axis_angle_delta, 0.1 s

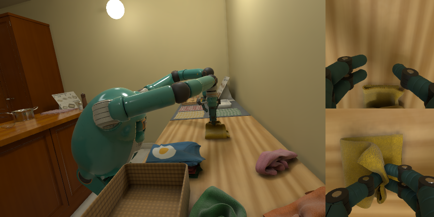R 542 120 858, -1 -6 -100, 2 100 -6, 1, tips 0 -4 145, 12 13 147, -12 13 146. L 536 278 900, 0 0 -100, 100 -2 0, 35, tips 0 26 145, 12 -26 147, -12 -25 147. Base. Camera 512 -887 1156, -24 95 -18, 97 22 -12

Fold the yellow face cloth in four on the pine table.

right position: 0.1 1.5 -1.6; rotation: -0.88 -0.48 0.02 0.8; gripper: 0.0; thumb: 0.0 1.6 -0.9; index: 0.0 -1.4 -0.5; middle: 0.0 -1.0 -0.4
left gripper: 3.5; thumb: 0.0 0.1 0.0; index: 0.0 0.0 0.0; middle: 0.0 -0.1 0.0
base: 0.0 0.0 0.0
